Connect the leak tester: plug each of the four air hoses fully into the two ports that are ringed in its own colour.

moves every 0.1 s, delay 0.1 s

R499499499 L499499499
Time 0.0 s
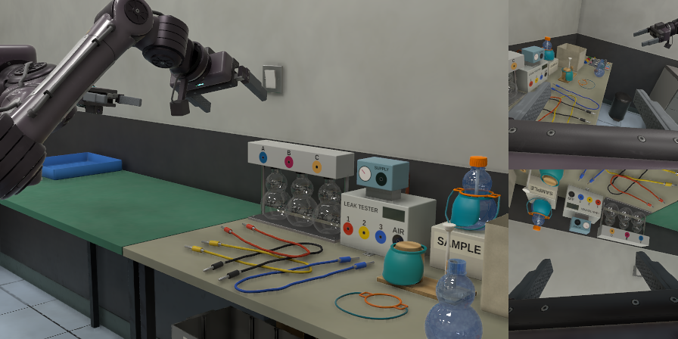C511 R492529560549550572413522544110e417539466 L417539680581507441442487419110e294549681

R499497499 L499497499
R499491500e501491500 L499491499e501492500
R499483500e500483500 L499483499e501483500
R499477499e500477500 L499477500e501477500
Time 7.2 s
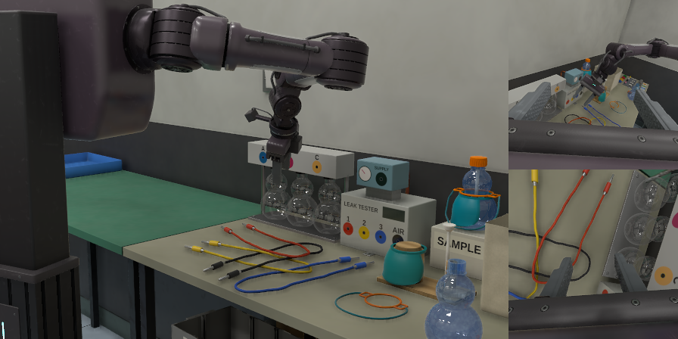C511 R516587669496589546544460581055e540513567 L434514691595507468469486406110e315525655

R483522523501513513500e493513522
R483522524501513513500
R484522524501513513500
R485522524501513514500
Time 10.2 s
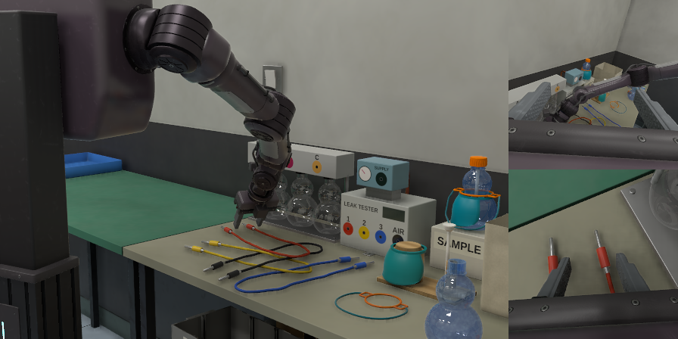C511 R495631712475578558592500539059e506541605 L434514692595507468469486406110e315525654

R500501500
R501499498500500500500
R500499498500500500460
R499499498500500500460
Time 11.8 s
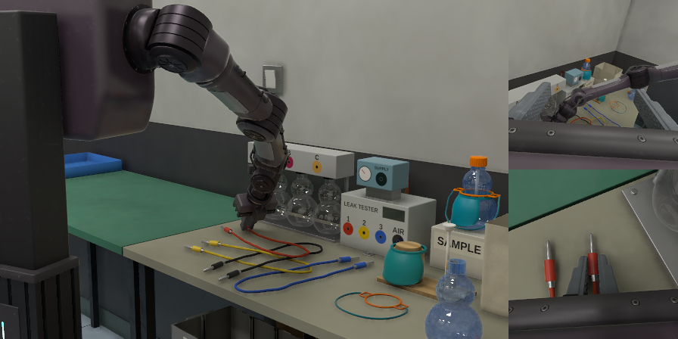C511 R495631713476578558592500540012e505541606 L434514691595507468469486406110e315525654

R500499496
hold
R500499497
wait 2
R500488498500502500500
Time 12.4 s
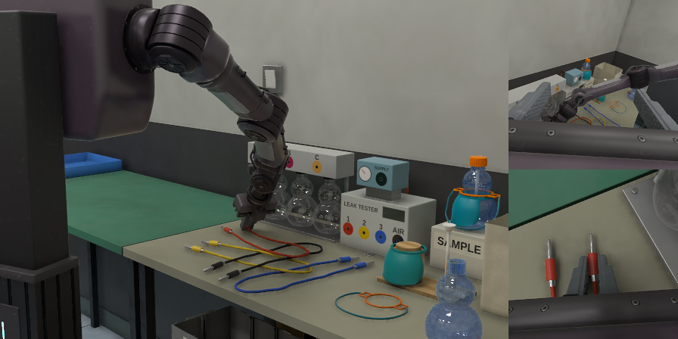C511 R495631712475578558592500540012e505541605 L434514691595507468469486406110e315525654

R501477498500504500500
R503468498501508500500e521492487
R505464498501513501500e521493485
R506462496501517501500e519495484
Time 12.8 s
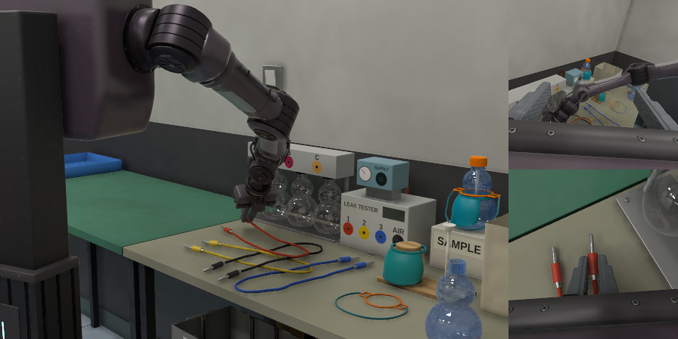C511 R496621712481578560595499531012e515538599 L434514691595507468469486406110e315525654

R507462495501518500500
R508463494501518500500
R509464492501518500500
R509466490501518500500
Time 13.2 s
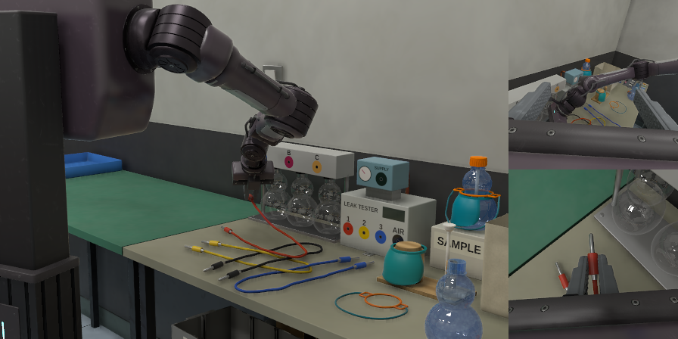C511 R499605710498577564600500504012e521537592 L434514691595507468469486406110e315525654

R508467489501519500500
R508470487501519500500
R507473485500518500500e501497501
R507476484500518500500
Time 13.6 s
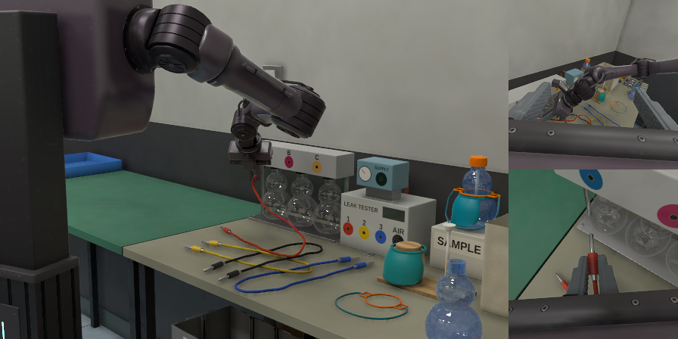C511 R503591705516576563597500475012e523536589 L434514691595507468469486406110e315525654

R506479484500518500500
R506485484499518500500
R507490486499519500500
R508495489499519501500
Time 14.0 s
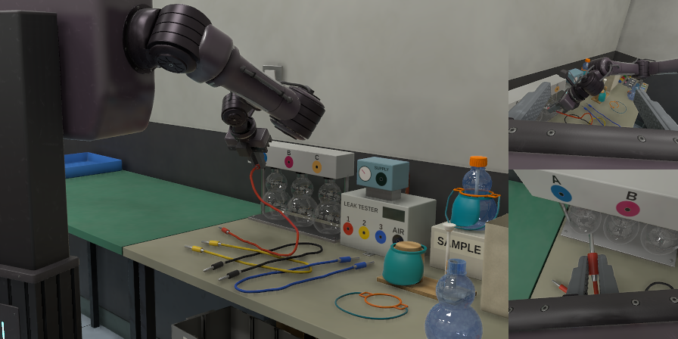C511 R506583699533576556587500450012e520539591 L434514691595507468469486406110e315525655

R511500493498518502500
R514501500499515501500
R516502505499513501500
R515500509500509501500
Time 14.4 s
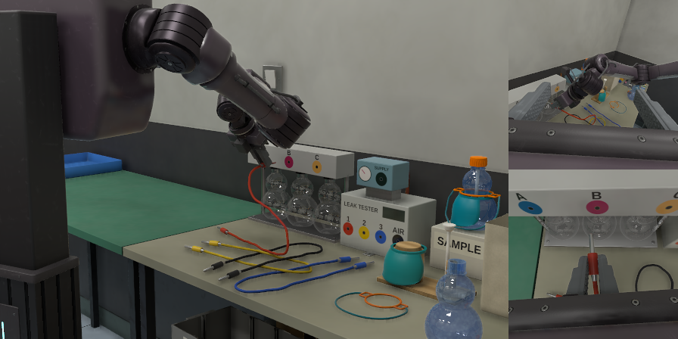C511 R511583698544577545571500430012e514542596 L434514692595507468469486406110e315525655

R512499508500504500500
R507499504
Re503493504
R501499498
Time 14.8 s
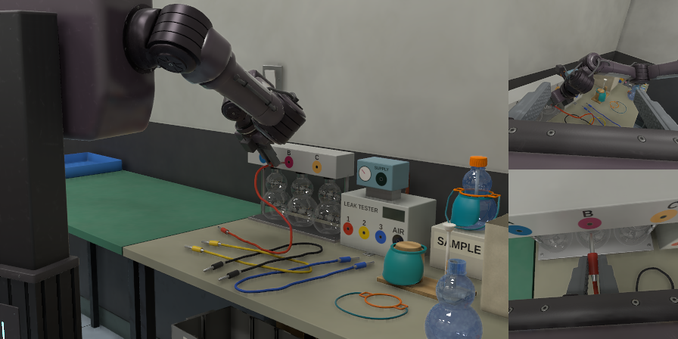C511 R515584701547578542567500426012e514540598 L434514692595507468469486406110e315525654

hold
hold
hold
R500499499
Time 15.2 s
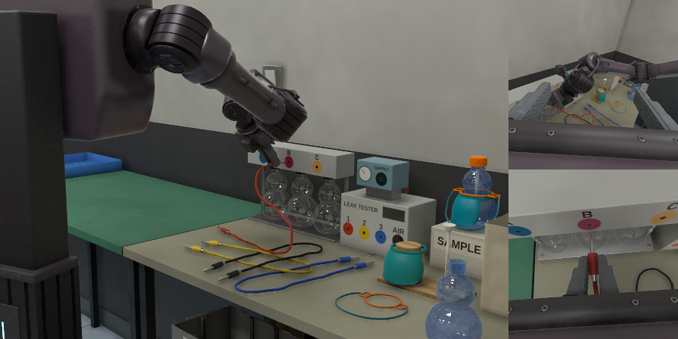C511 R515584701547578542567500426012e514539599 L434514691595507468469486406110e315525655

hold
R500499499
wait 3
R503499501
R506500504500501501500
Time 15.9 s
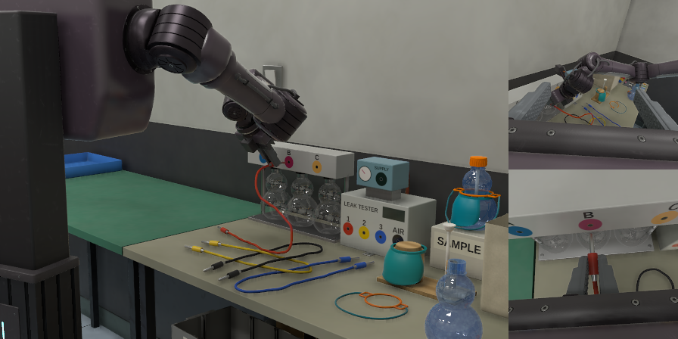C511 R515584701547578542567500426012e514539599 L434514691595507468469486406110e315525655

R508500506
R509499506
R510498507
R511499508
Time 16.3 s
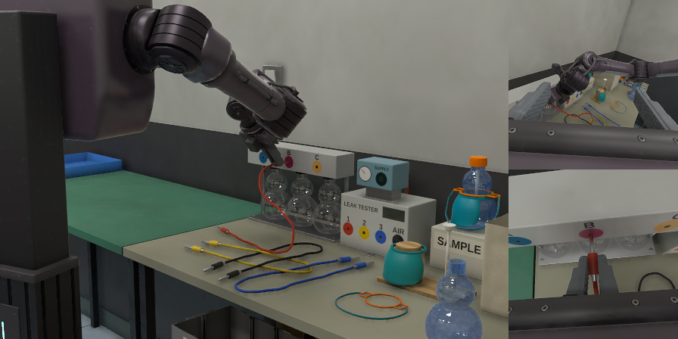C511 R519584705546578541566500425012e514536601 L434514691595507468469486406110e315525655

R512499509
R515499511
R514499511
R517499513
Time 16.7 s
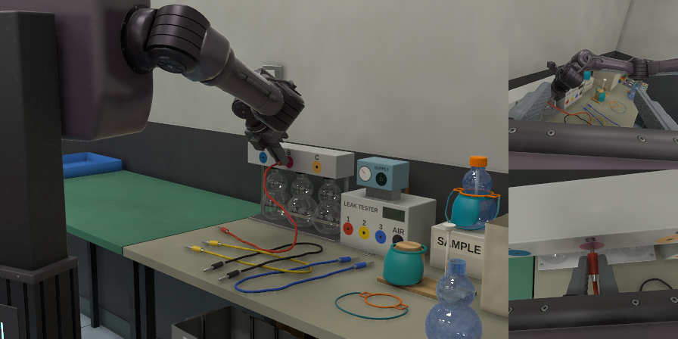C511 R521584707545579540567500426012e513534604 L433514690595507468469487406110e315525655

R519499515
R518499514
hold
hold
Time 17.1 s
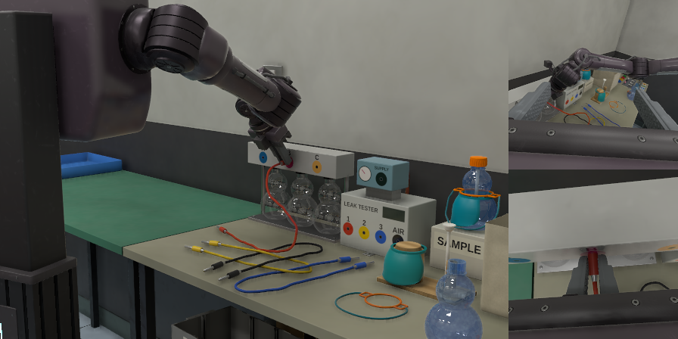C511 R523584709545580540567499426012e512533605 L433514690595507468469487406110e316525655

hold
hold
R506499504
R501499499503501498518
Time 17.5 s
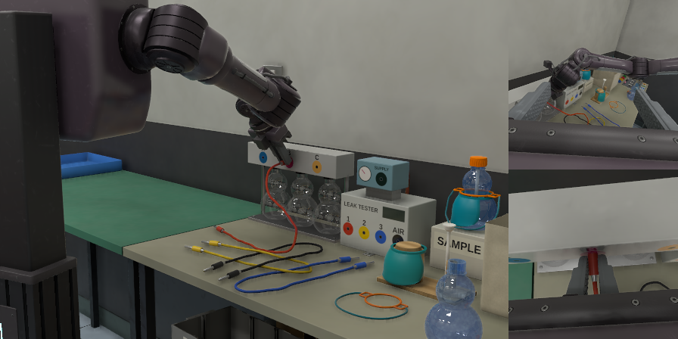C511 R523584709545580540567499426012e513533604 L433513690595507468469487406110e316525655

R500499498503501498500
R500499498
hold
hold
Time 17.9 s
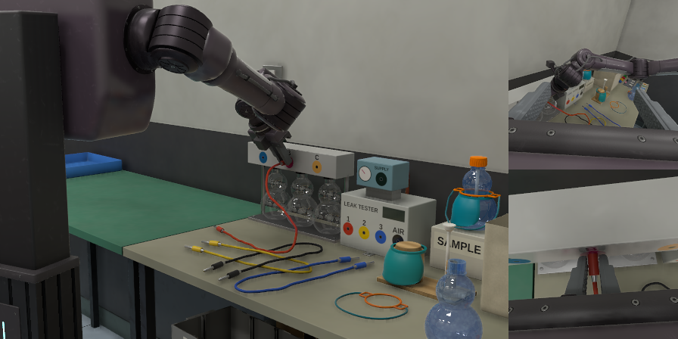C511 R523584709546579541566500425029e514534603 L434514692595507468469486406110e315525655

hold
hold
hold
hold
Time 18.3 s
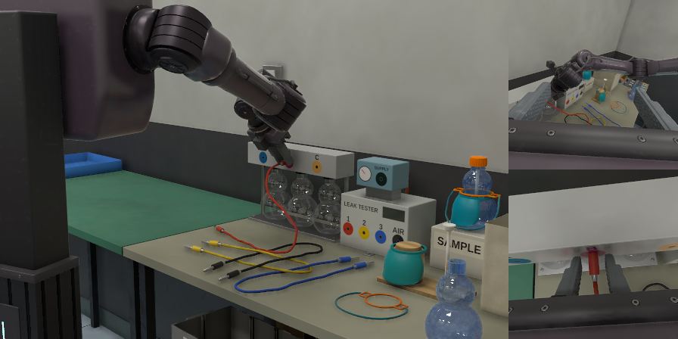C511 R523584709547578542566500425030e514534603 L434514691595507468469487406110e315525654

R500499498
hold
R499497497
R494490493
R489483489500498500500e500500500
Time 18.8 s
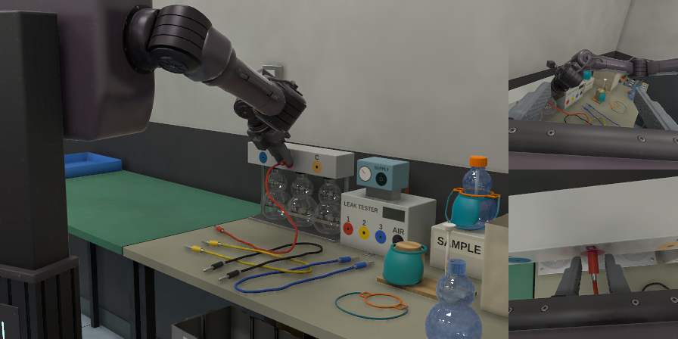C511 R522582708547578542566500425030e514535602 L434514692595507468469486406110e315525654

R486479486499492500500
R484480484499487500504
R483487482499483500500
R484494482499481501500
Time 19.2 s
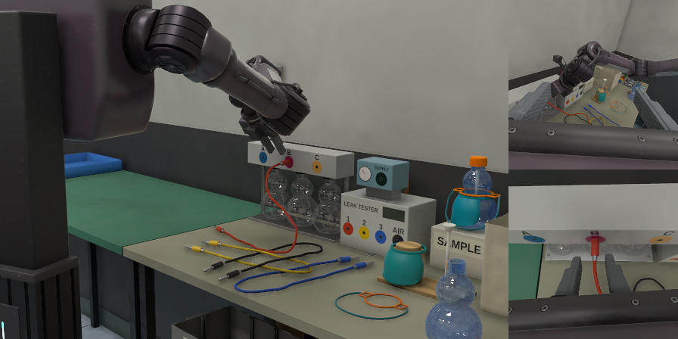C511 R515574702539578549579499438030e517537597 L434514691595507468469486406110e315525654

R485500483499481501500
R486504483499481500500
R486509483499481500500
R487512482499481501500
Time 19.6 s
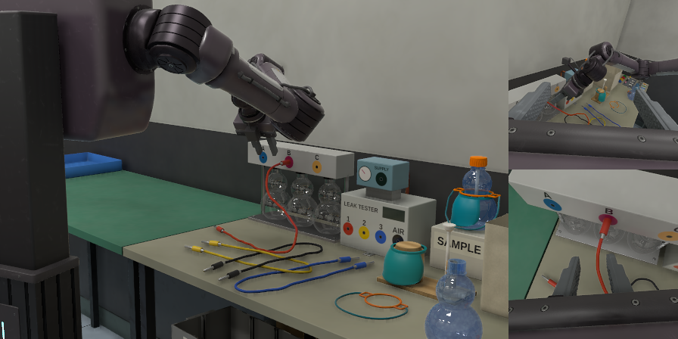C511 R508576695523579556593499463034e523538587 L434514691595507468469486406110e315525655

R487514482499482501500
R488516483499482500500
R488517483499481500500
R488518483499481500500
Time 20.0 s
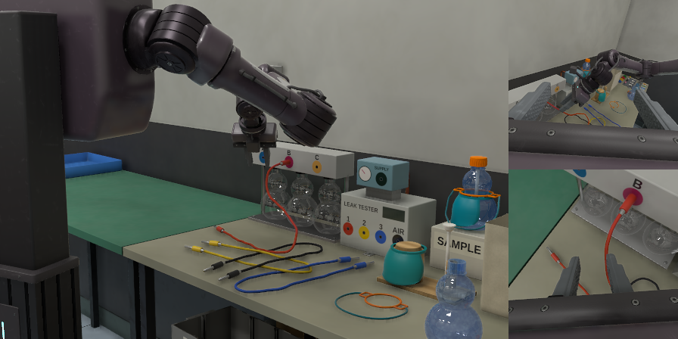C511 R503583687507580559600499491034e528539577 L434514691595507468469486406110e315525655

R488519483499481500500
R488520483499481501500e505498484
R488521483500481501500e504498486
R488521483500481500500e503500489
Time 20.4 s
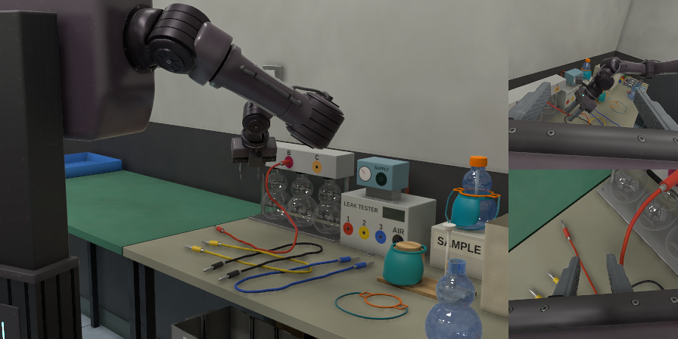C511 R498592681489581558598499520034e530539569 L434514691595507468469487406110e315524655

R488521483499482500500
R489520485499482500500
R488521485500481500500
R489520486500481500500
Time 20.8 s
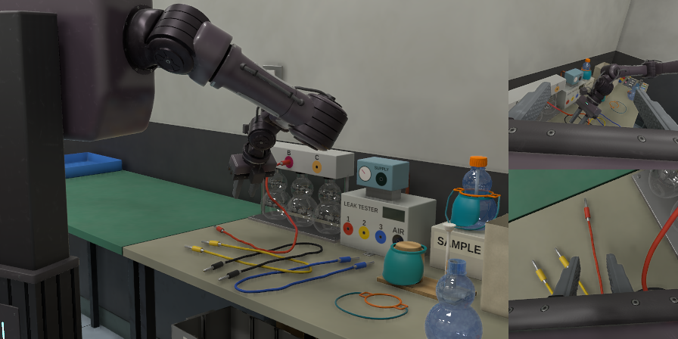C511 R492602674474582552588499547034e531540566 L434514691595507468469486406110e315525655

R489519487499481500500
R489519488499481500500
R489518490500482500500
R489517492500482500500
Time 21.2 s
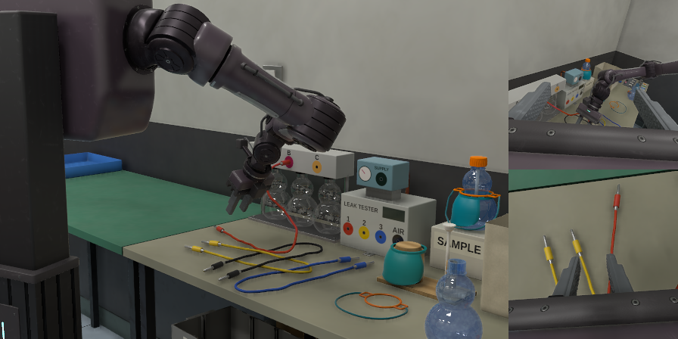C511 R487611669460582541572499570034e529540568 L434514691595507468469486406110e315525655

R491514495499484500500
R492511497499486500500
R494509498500490499500
R496506499500493499500
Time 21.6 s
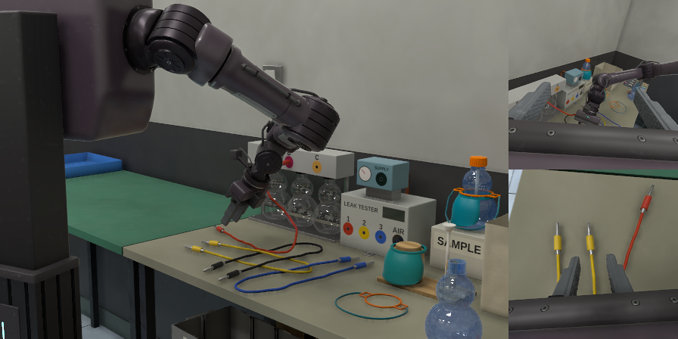C511 R484616668453582532555500583034e527541574 L434514692595507468469486406110e315525655

hold
hold
R501499498500500500500
hold
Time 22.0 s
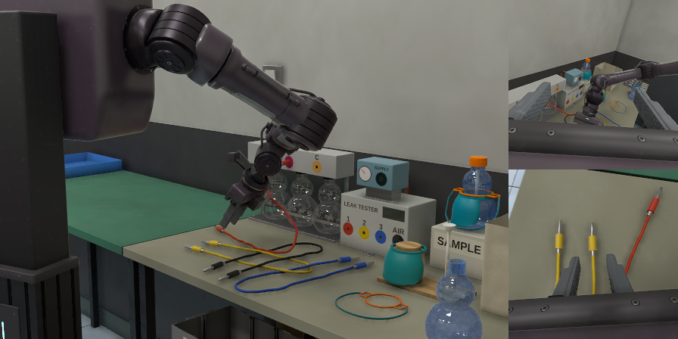C511 R483617668452583530552500585034e527541576 L434514691595507468469486406110e315525655

R499501500
R494510502500501500500
R488519505500502500500
R485523507500502501500
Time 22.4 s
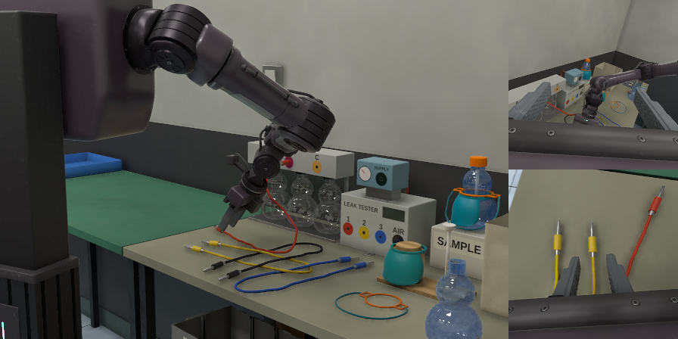C511 R481621669452583530554500584034e525543578 L434514691595507468469486406110e315525655

R485524507500502500500
R487521506
R490516505
R495509502
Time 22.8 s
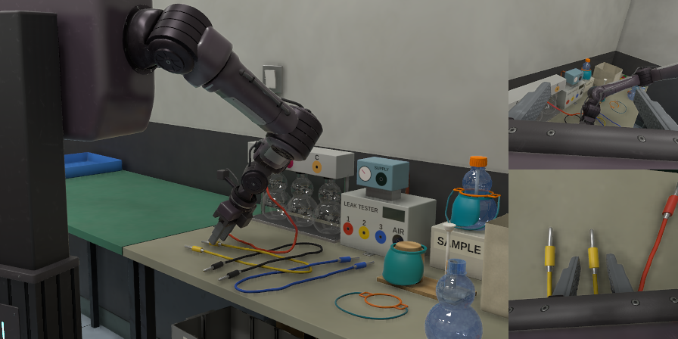C511 R475631673453583531555500583034e519547582 L434514691595507468469486406110e315525655

hold
hold
R501499499501500500466
hold
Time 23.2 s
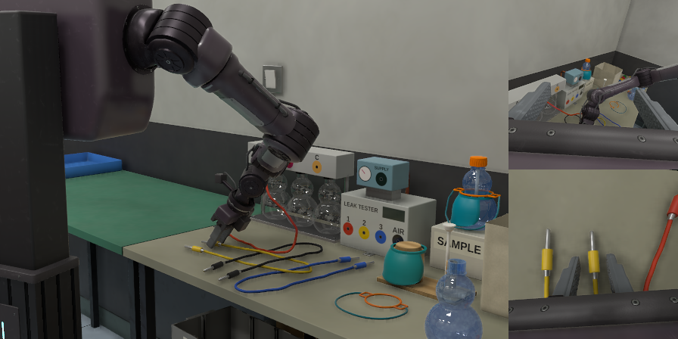C511 R475632673453582531555500584034e519548582 L434514691595507468469486406110e315525655

hold
hold
hold
hold
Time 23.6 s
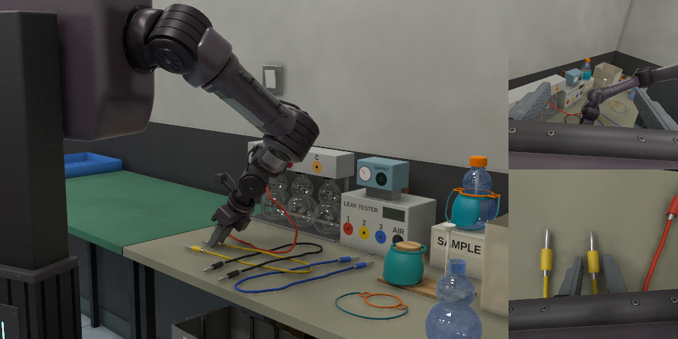C511 R475632673453582531555500584014e519548582 L434514691595507468469486406110e315525655

hold
hold
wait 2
R500487499500502501500
R500473499500504501500
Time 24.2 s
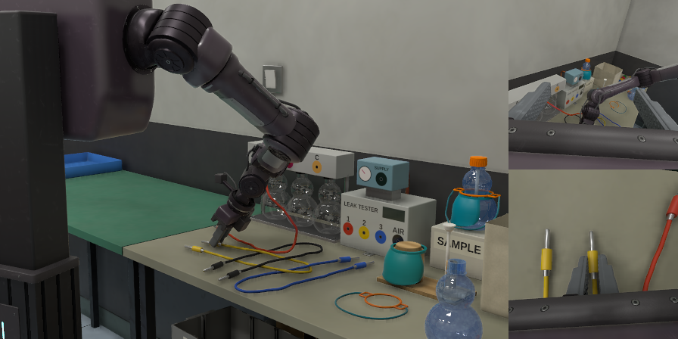C511 R475630673453582532556500583012e520547581 L434514692595507468469486406110e315525655

R500462500500509500500
R501456501500514500500e513491486
R500455501501517500500e512491486
R500456502501518500500
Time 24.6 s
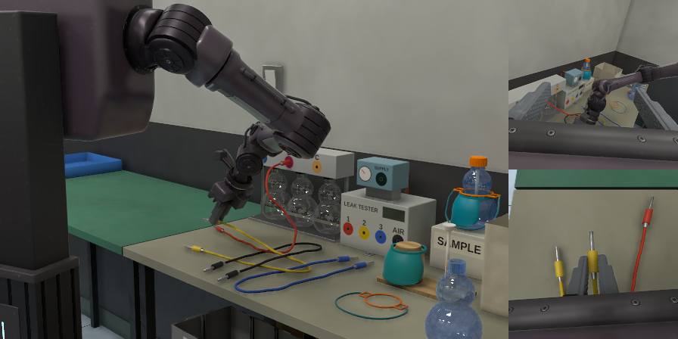C511 R475612674460582541571499571012e525544575 L434514691595507468469487406110e315525655

R500459502501518501500
R501463502501518501500
R503470502501518501500
R504475501501518500500
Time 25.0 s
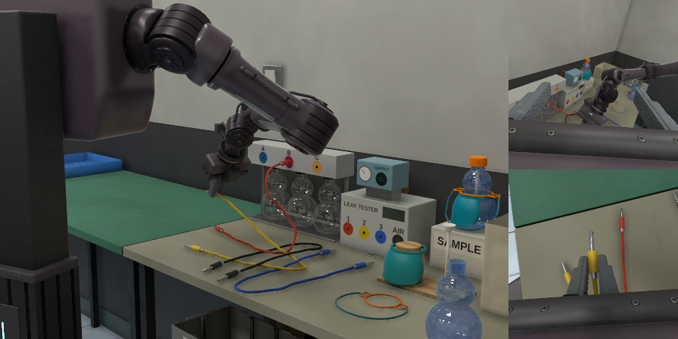C511 R475596675472581551587499548012e527542571 L434514691595507468469486406110e315525655

R507480501501519500500
R510484501501519500500
R514489499501518501500
R517493498501518501500
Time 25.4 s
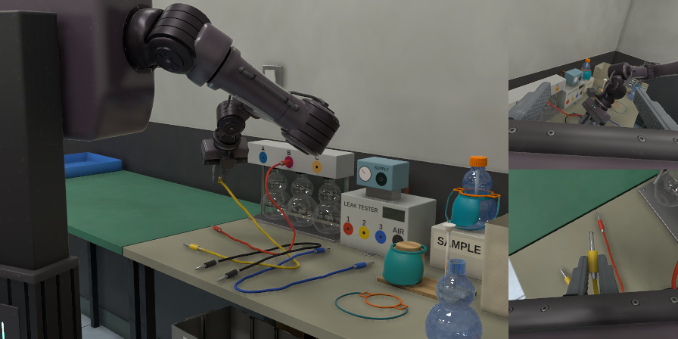C511 R480589676487580558598499522012e528542570 L434514691595507468469486406110e315525655

R521496497501518500500
R525498496501518500500
R527499495500518500500
R530499494500519500500
